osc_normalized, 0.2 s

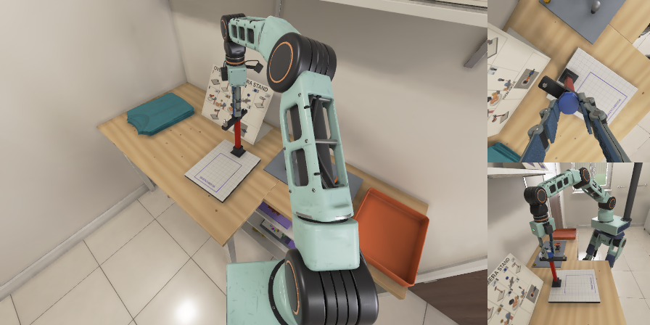R 664 118 285, 0 0 -100, -99 -15 0, 35. Base. Camera -4 130 752, 63 -4 -78, -6 -100 0

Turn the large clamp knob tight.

[0.000, 0.002, -0.001, -0.001, -0.003, -0.637, 0.58, 0.000, 0.000, 0.000]
